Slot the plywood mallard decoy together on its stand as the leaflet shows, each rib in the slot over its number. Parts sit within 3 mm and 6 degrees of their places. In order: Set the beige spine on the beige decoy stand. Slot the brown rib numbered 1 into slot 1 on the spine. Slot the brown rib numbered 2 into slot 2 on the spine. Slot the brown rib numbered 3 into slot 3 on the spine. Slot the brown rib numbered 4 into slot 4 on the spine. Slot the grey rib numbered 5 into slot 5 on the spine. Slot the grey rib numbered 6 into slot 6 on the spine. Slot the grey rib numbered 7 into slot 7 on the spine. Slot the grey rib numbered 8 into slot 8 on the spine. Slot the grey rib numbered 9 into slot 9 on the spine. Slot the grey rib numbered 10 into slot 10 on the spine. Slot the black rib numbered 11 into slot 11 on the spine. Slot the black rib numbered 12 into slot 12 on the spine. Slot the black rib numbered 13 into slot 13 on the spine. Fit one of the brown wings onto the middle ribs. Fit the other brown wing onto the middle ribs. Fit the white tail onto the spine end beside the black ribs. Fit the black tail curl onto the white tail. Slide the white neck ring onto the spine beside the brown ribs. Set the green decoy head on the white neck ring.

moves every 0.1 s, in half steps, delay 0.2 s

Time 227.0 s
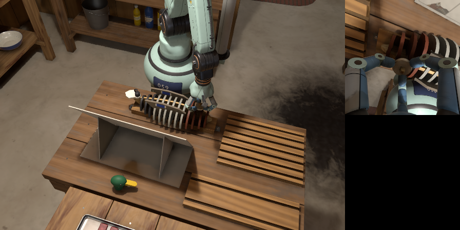C550 R532729447501600500411501545033t500475631i521512631m479511631e514592489

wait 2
Rt500504498i494497497m506497497
Rt500499500i499500500m501500500
Rt500498500i502501500m498501500
Rt500496500i503502500m497502500
Rt500496501i503502500m497502500
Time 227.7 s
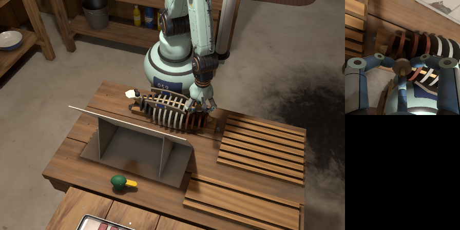C550 R532730447501600500411501545034t500474631i521512631m479512631e515592488

Rt500497500
Ri502501500m498501500
Rt500499500i502501501m498501501
R500488500m498501501
R500468500t500500501
R493446496t500500501
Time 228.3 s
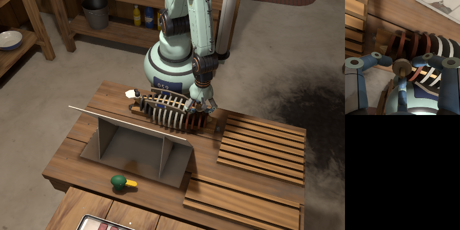C550 R532730447501600500411501545043t500470632i525514632m475514632e515593488

R484428488
R468416472t500496505i507504508m493504508
R448414455t500493507
R435416442
R430422434t500495504
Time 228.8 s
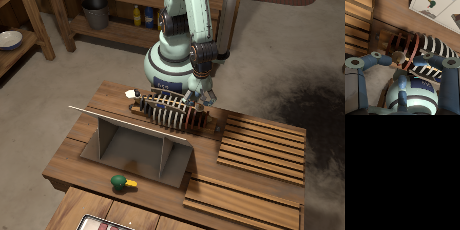C550 R528714444501600500411501545048t500468634i528516634m472516634e509588500

R427428428501500503500t500498501
R425436424
R425442421501494503500t500501499
R421446419499484502500
R418452417499472502500t500499500
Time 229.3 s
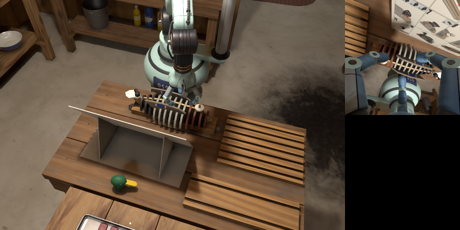C550 R510693426501600500411501545061t500462640i533519640m467519640e505587501

R416458416501462503500t500499501
R416466413501456503500
R414478412499452502500
R414494412499448502500
R414512412499446502500
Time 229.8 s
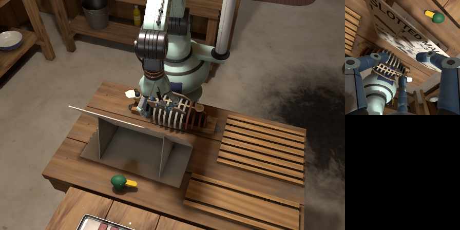C550 R488681404501600501402501519061t500461641i533519640m467519640e499593486

R418534417499442502500
R426560427499442502500
R437584436497442501500
R450604449497444501500
R464614463499448502500
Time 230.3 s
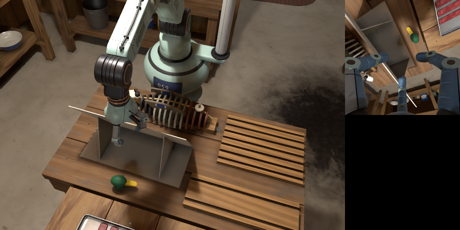C550 R465686381501600501405501467061t500461641i533519640m467519640e488610464

R477620473499450502500
R485622483497456501500
R489618491497462501500
R496600495499472502500
R499572497499482502500
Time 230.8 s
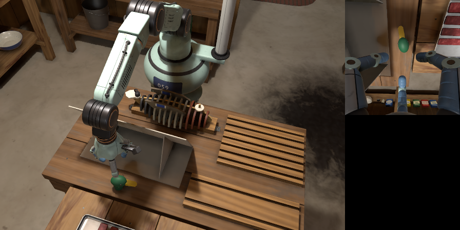C550 R456716372501600501431501427061t500461641i533519640m467519640e481628451

R500542500
R500518500497498501500
hold
R502500501500500500500
hold
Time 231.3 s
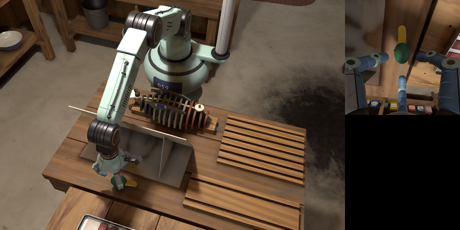C550 R455733371500600500443500418061t500461641i533519640m467519640e479635447

R500500500
R500508500
R499526502
R499542502
R499550502
R500554500
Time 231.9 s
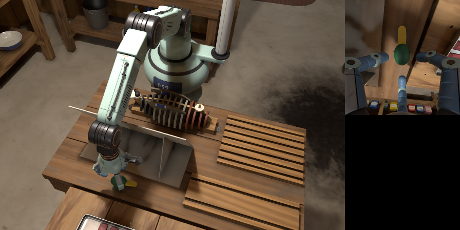C550 R455735371500600500443500418061t500461641i533519640m467519640e479636446

R500554500
R500548500
R500536500
R500522500t500504495i496498494m504498494
R500508500t500505493
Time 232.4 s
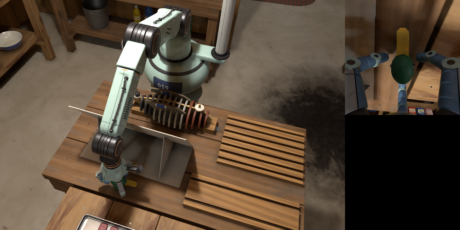C550 R455749371500600500443500418061t500461641i533519640m467519640e478644443

R500502500t500504495i496498494m504498494
Rt500502498i496498497m504498497
Rt500501499i496498498m504498498
Rt500501498i496498499m504498499
Rt500502499i495497500m505497500
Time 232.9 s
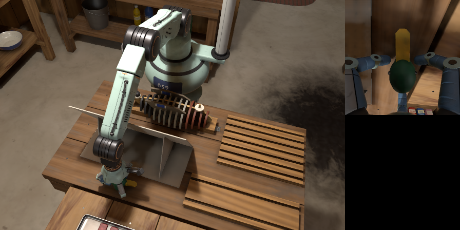C550 R455752371500600500443500418050t500466634i528516633m472516633e478645443

Rt500503499
Rt500504500i496497500m504498500
Rt500504500i495497500m505497500
Ri495497500
Rt500506500i495497500m505497500
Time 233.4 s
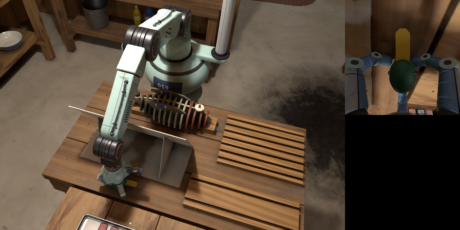C550 R455752371500600500443500418038t500470633i522513633m478513633e478645443

Rt500502499i498499498m502499498
Rt500504497i494497495m507497495
Rt500507496i490494493m511494493
Rt500508496i489494493m511494493
hold
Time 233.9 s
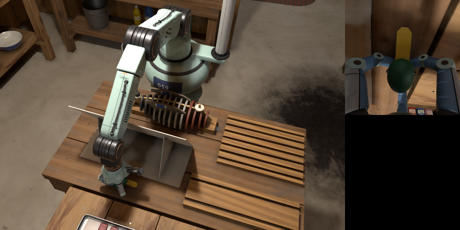C550 R455752371500600500443500418031t500473632i519510632m481511632e478645443

hold
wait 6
R500492500
R500478500
R507460497
R515440491500502500500
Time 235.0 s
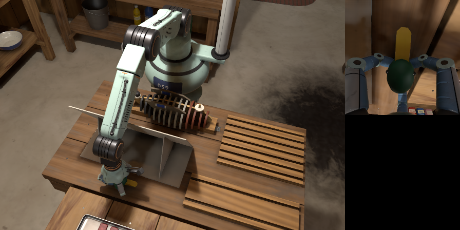C550 R455751371500600500443500418031t500474632i518510632m481511632e478645443

R526422486
R533400481500502500500
R535384482500504500500
R534380488
R535380494501504498500
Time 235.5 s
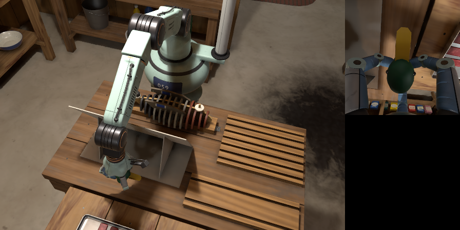C550 R461730368500600499442499419030t500474632i518510632m481511632e482636446

R535382501503506499500
R536384511503506499500
R538386522500506500500
R541392540500506500500
R548406559501506498500
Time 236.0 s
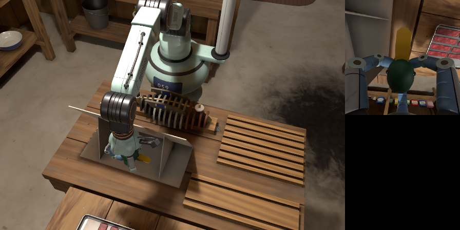C550 R471698368500600500438500422030t500474632i518510632m481511632e488624452

R556428576501506498500
R563456590503506499500
R568482598503506499500
R569504601501506498500
R569522601501506498500
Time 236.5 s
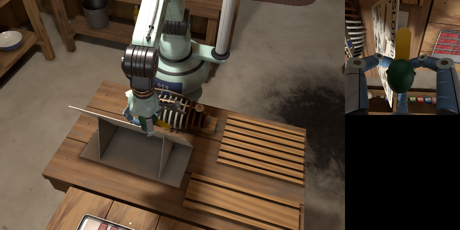C550 R486678388500600500433500425030t500474632i518510632m481511632e496603470

R570534599
R569544593503504499500
R571550590503506499500
R570556587501506498500
R568560583501504498500
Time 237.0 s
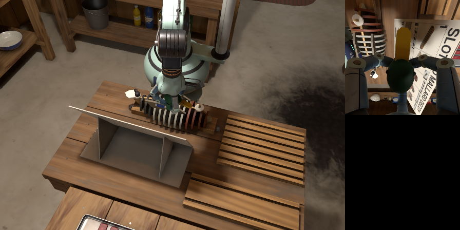C550 R504686415500600500430500429030t500474632i518510632m481511632e503590493

R569564582501504498500t500508496i489495495m510493494
R570568580
R565568572501502498500
R561568565
R547560549
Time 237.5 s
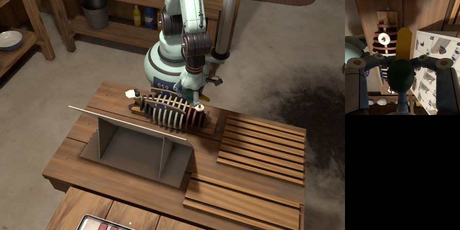C550 R525706439499600500427500432030t500474632i518511632m481511632e508587503

R530546531
R516530515
R506512506
hold
hold
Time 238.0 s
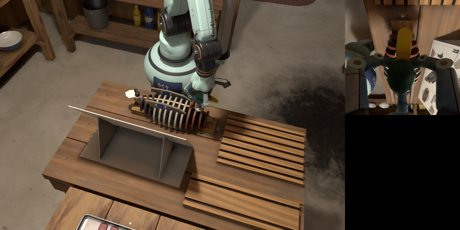C550 R532717447500600500427500432030t500474632i518511632m481510632e511588500

R498504496500490500500
R497510493500480500500
R499512494500486500500
R499510497500494500500
R500510500
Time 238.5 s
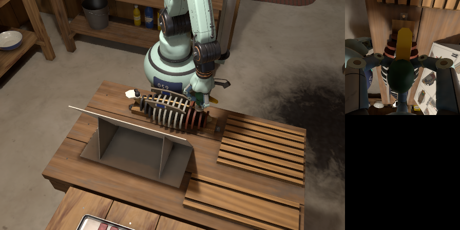C550 R532718446500600500433500426030t500474632i518511632m481510632e511588498

R500512500
R500516500
R500518500
R500518500
R500518500
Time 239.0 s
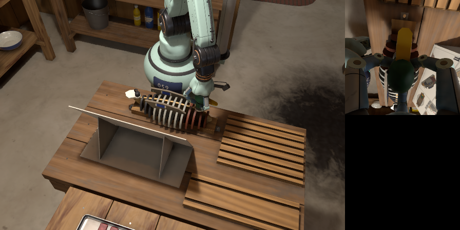C550 R532722446500600500434500425030t500474632i518511632m481510632e512589495

R500512500
hold
Ri490494494m511494493
hold
Rt500507497i491495495m510495494
Rt500503499i496498498m505498498
Rt500499500i500501500m499500500
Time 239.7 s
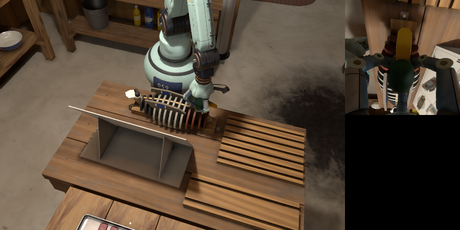C550 R532724446500600500434500425030t500474632i518511632m481511632e513591492

Rt500497500i502501500m498501500
Rt500495500i503502500m496502500
Rt500493503i514508505m488507505
Rt500491508i515509508m486508508
Ri511506507m490506507
Rm496503503
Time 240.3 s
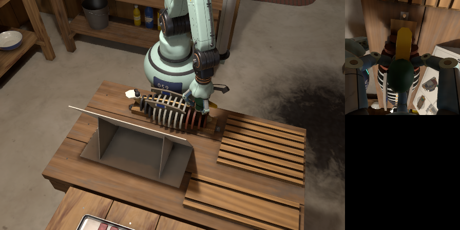C550 R532724446500600500434500425048t500467634i526516636m473515636e513591492

Rm500501501
Rt500497502
Rt500501500
hold
R500486500t500501499
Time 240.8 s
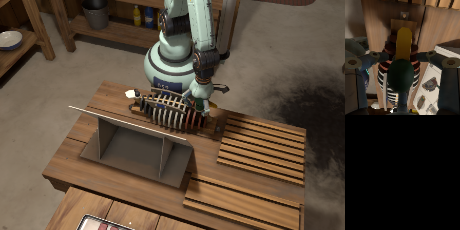C550 R532724446500600500434500425063t500460642i534520641m466520641e513591492

R500464500
R499446502
R499438502
R500434500
R501428498
